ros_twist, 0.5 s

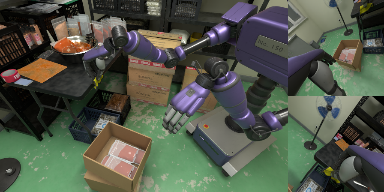R 1065 -583 798, 8 -7 -99, 76 -64 11, 0, tips 27 68 218, 37 95 220, 7 93 219, -22 88 213, -49 93 191. L 737 -79 726, -12 0 -99, -99 0 12, 168, tips 26 19 216, 37 -182 218, 7 -183 219, -22 -184 213, -49 -181 180. Camera 1219 294 1402, -39 -63 -68, -86 50 3

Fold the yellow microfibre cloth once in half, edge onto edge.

right_twist: {linear: {x: 0.046, y: -0.045, z: -0.026}, angular: {x: 0.02, y: 0.02, z: 0.06}}
right_gripper: {position: 0.000}
right_thumb: {thumb_x: 0.000, thumb_y: 0.000, thumb_z: 0.000}
right_index: {index_x: 0.000, index_y: 0.000, index_z: 0.000}
right_middle: {middle_x: 0.000, middle_y: 0.000, middle_z: 0.000}
right_ring: {ring_x: 0.000, ring_y: 0.000, ring_z: 0.000}
right_little: {little_x: 0.000, little_y: 0.000, little_z: 0.000}
left_twist: {linear: {x: 0.000, y: 0.000, z: 0.000}, angular: {x: 0.00, y: 0.00, z: 0.00}}
left_gripper: {position: 0.168}
left_thumb: {thumb_x: 0.000, thumb_y: 0.000, thumb_z: 0.000}
left_index: {index_x: 0.000, index_y: 0.000, index_z: 0.000}
left_middle: {middle_x: 0.000, middle_y: 0.000, middle_z: 0.000}
left_ring: {ring_x: 0.000, ring_y: 0.000, ring_z: 0.000}
left_little: {little_x: 0.000, little_y: 0.000, little_z: 0.000}
